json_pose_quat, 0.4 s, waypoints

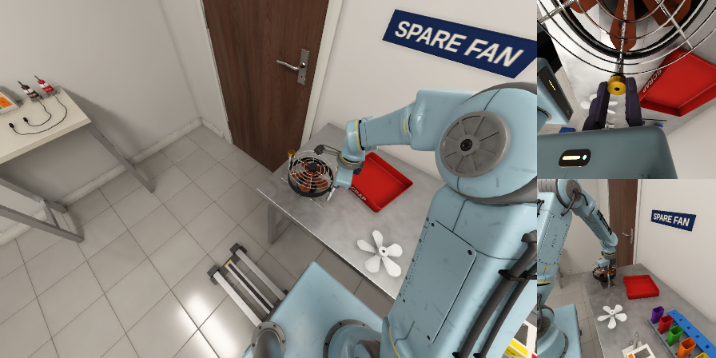R 418 302 130, 0 1 -100, 93 36 0, 23. Camera -8 232 661, 42 38 -83, 67 -74 0
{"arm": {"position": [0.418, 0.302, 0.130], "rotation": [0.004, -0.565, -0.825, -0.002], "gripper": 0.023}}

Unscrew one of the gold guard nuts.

{"arm": {"position": [0.417, 0.304, 0.130], "rotation": [0.004, -0.472, -0.882, -0.002], "gripper": 0.000}}
